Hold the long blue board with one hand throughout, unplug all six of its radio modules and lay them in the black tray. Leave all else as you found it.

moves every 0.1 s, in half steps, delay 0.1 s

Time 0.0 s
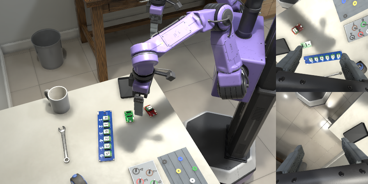C548 R521705529500600500476500403094e580662588 L505707424500600500475500403094e570653478

hold
L500502500
L499508503501504496500
L497520505501510489500e489500485
L495536510502518480500e483498472
L492552515504526472500e474498458
L488564521504536465500e466500446
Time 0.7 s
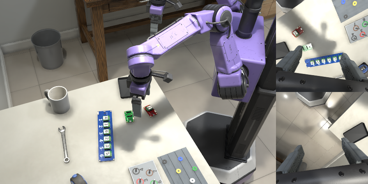C548 R521705529500600500476500403094e579662588 L505710425507600501470503405094e568653476

L485570526504544461500e459504435
L480574529506552460500e455508424
L475572535509560462500e452514414
L468566539511566467500e452520406
L459556542512570473500e454526399
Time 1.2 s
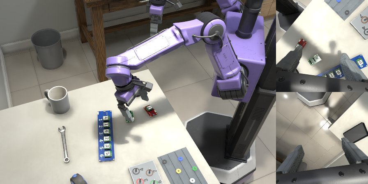C548 R521705529500600500476500403094e580662588 L501725431533594498443518420094e560654463

L448544542514572483500e456532394
L439528538515570495500e459540391
L431512532518566505500e466546391
L428498525519560515500e472552391
L426484513519550521500e479558393
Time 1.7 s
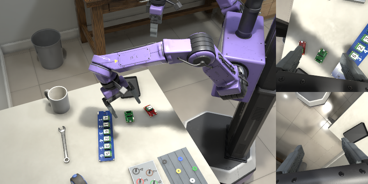C548 R521705529500600500476500403094e580662588 L490732438538592489414531459094e551661443

L428476498519542528500e485562398
L433468481518532530500e491564404
L439466467518524530500e497564411
L448464455516516531500e502562420
L458466446513510527500e505558429
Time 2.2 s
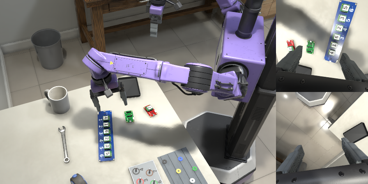C548 R521705529500600500476500403094e580662588 L475726436516598494402515487094e548676420

L467470441510504526500e508552439
L476474443509500522500e509544449
L482480449505498517500e509534462
L488486462504498511500e507524475
L493492477
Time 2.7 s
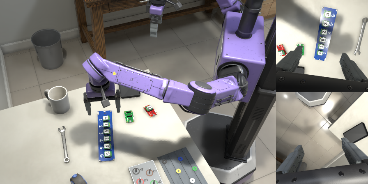C548 R521705529500600500476500403094e580662588 L470721425502600499401502489094e550683411

L497496490501500504500
hold
hold
hold
L500522500500500500484
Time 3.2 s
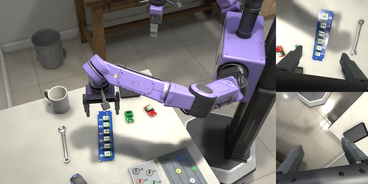C548 R521705529500600500476500403094e579662588 L470721423500600500401500489094e550685409

L500546500
L500576500
L500594500
L502602499
L502598499
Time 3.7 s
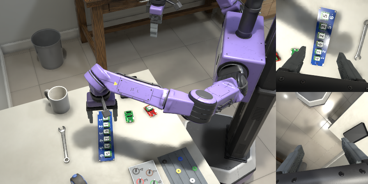C548 R521705529500600500476500403094e579662588 L470732423500600500401500489078e551689406

L502586499e502538480
L500574500
L501558502
L501544502
L500526500
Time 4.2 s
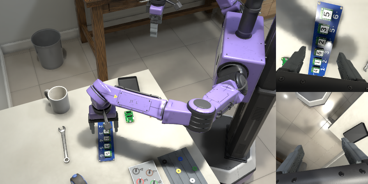C548 R521705529500600500476500403094e580662588 L470748423500600500401500489078e551695403

L500514500
hold
hold
hold
L502512499
L502524499
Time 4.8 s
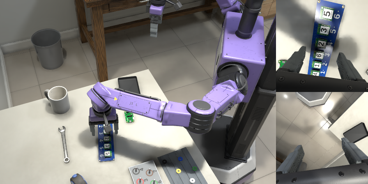C548 R521705529500600500476500403094e580662588 L470751423500600500401500489078e551697402

L502534499
L500534500
L501528502
L500520500
hold
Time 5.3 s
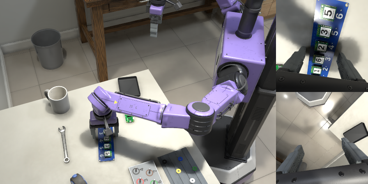C548 R521705529500600500476500403094e580662588 L470757423500600500401500489078e551698402

hold
hold
L501500502500500500460
L501500502500500500460
L501500502500500500460
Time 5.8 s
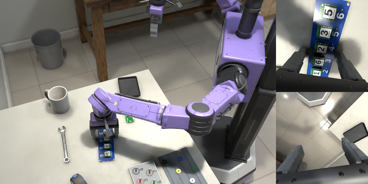C548 R521705529500600500476500403094e580662588 L470758423500600500401500489078e551699401

L502500499500500500490
L502500499500500500490
L500500500500500500490
L500500500
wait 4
L500496500
L500490500
L500478500
L500470500
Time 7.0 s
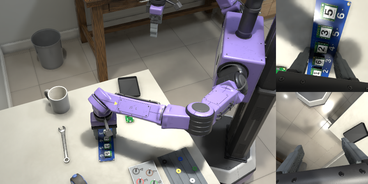C548 R521705529500600500476500403094e580662588 L470758423500600500401500489059e551699401

L501464502
L500462500
L500466500
L500472500
L500482500
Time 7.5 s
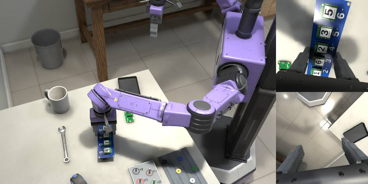C548 R521705529500600500476500403094e580662588 L470751423500600500401500489059e551696402

hold
hold
hold
R496506499490508495480 L510498512500498500500
R489512499481518491500 L518496524500496500500e510506491
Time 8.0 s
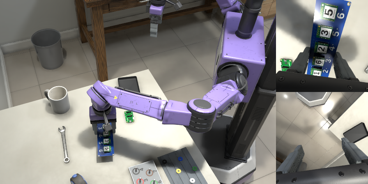C548 R521705529500600500476500403094e580662588 L470749423500600500401500489059e551696402

R481520500473526488500 L528496537500492500500
R475528501471528486500 L536496547500492500500
R470538499469528482500 L546496559500492500500
R465546496469528482500 L553496567500492500500
R462556493469528480500 L561494579500492500500
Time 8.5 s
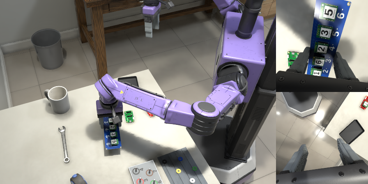C548 R516711528509597479457485411074e573670595 L477748433499600500401499484059e555696400

R462564491471528480500 L568494590499492498500
R465570488471526480500 L577494597499492498500
R469570487472526477500 L581496604501492497500e506488500
R474570485472526477500 L584496608501492497500
R478566484473526475500 L584498608501490497500
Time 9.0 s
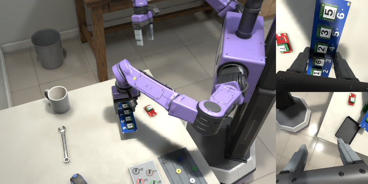C548 R510723526516590460440477423074e567680600 L490748450499600499402499478059e557694399

R483562485473524475500 L581500604502490499500
R485558486473524475500 L577502599500492500500
R489554485475522472500 L572504590500492500500
R493550483474522470500 L566504584501492497500e488468527
R495546485474522470500 L559506576501492497500
